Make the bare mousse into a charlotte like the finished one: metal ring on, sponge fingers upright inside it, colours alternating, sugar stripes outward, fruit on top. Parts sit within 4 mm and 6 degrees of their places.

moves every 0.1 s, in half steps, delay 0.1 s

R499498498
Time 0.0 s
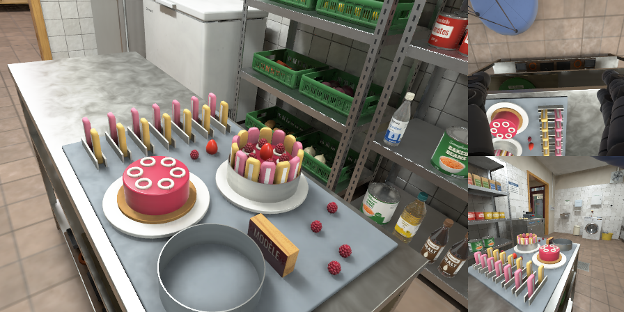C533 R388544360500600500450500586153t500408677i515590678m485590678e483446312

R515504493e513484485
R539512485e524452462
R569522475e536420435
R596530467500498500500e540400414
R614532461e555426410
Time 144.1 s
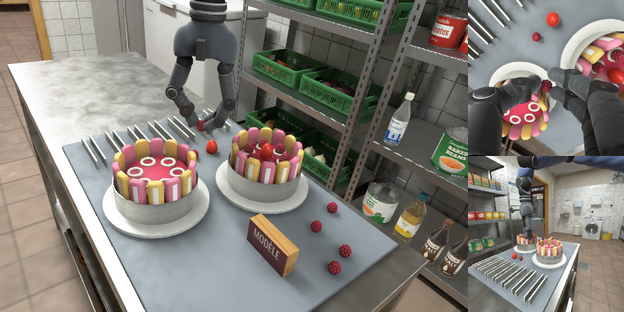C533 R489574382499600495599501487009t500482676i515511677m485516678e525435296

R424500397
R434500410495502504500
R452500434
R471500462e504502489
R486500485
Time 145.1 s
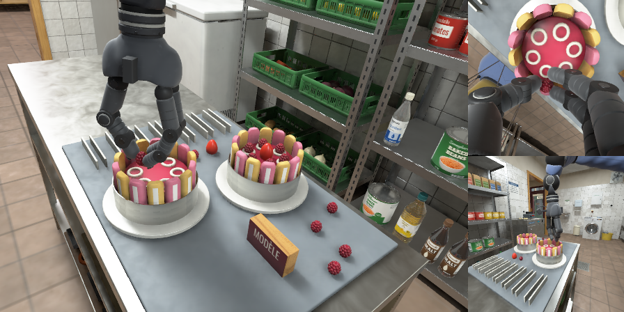C533 R472575358497600492599502485009t500482676i515511677m485516678e528435289

R497542502
R498534501
R499524498
R496514498
R497506500
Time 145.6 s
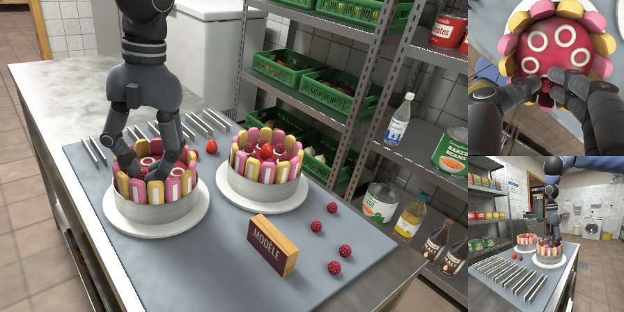C533 R472585358496600491599502487009t500482676i515511677m485516678e530442292

hold
hold
Rm500497499
Rt500501500m500499500
Rt500499500i500501500m500501500
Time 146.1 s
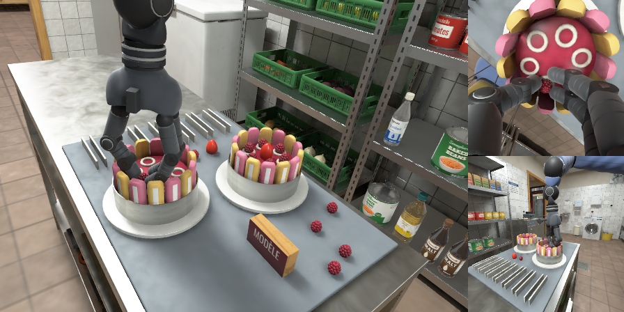C533 R472585358496600492599502487009t500482676i515511677m485516678e530442292

Rt500498500i500503500m500502500
Rt500497500i500504500m500503500
hold
Rt500498500
hold
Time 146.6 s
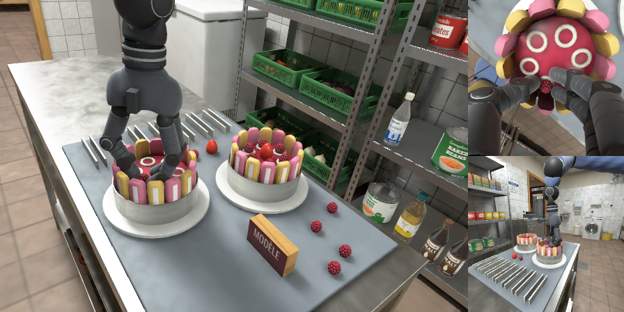C533 R472585358497600492599502487015t500479676i515514676m485519678e530442292

hold
R497492500t500499500i500501501
R497484500t500497500i500503501m500502500
R497464500t500498500i500505501e491476492
R503446500t500499500i500505500
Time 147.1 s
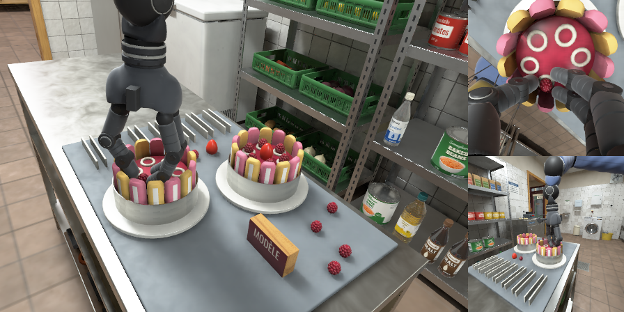C533 R472583358497600492599502487019t500477676i515516677m485521678e529439291

R531438504500506500500i500504500
R566444508502516499500t500499501i500504501m500502500
R596468510502528499500i500503501
R616492510500538497500t500499500e526512448
R622504512502542496500i500501500e525518453
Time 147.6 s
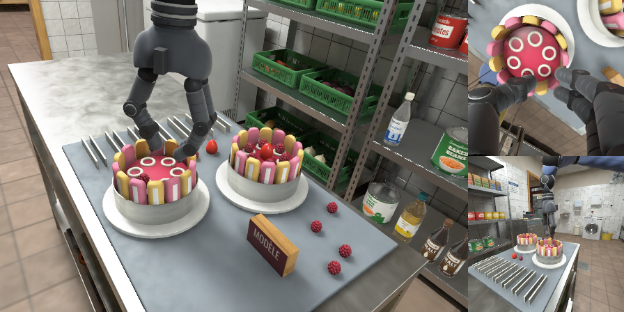C533 R489571360496600493596502471025t500475677i515522678m485523678e533434277

R619502515502542496500e523520460
R620502512502542496500e522524466
R620502512504540495500e518524471
R621502511502540493500
R622504512501542494500
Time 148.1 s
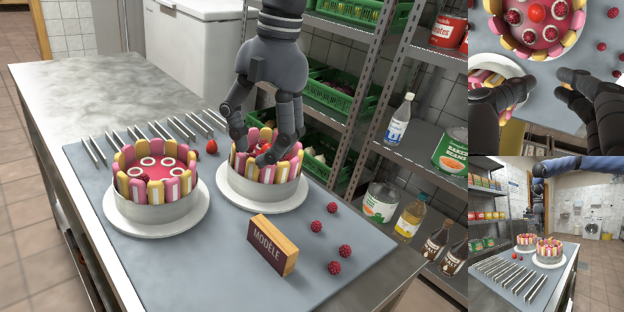C533 R524572363496600497577501436026t500475677i515523678m485523678e538440267

R618510513501542494500
R612522512502540493500
R594548511502536493500
R570574510501532494500
R543572507501522494500
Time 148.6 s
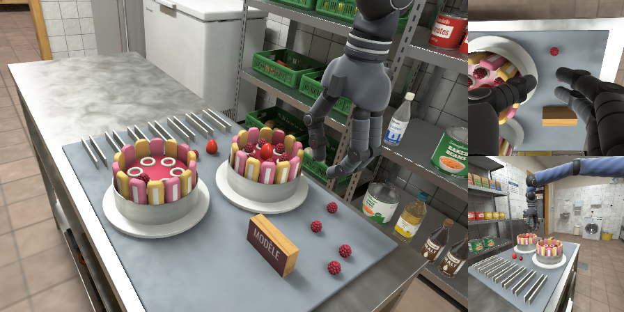C533 R555581365498600498548499412026t500475677i515523678m485523678e542452269

R524550505e514558509
R507522502e513546500
R497506500e506522501
hold
hold
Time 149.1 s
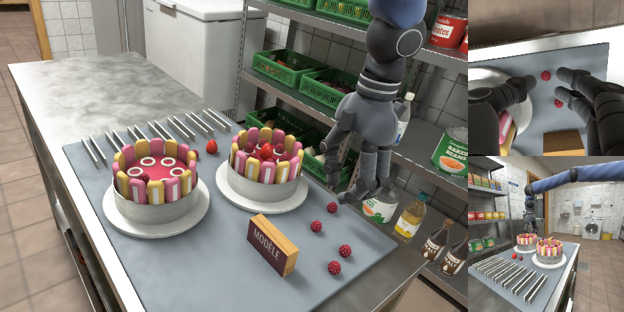C533 R560591366500600498542499409026t500475677i515523678m485523678e544460269

hold
R497498500500502500500
R497506500
R497520500
R497532500
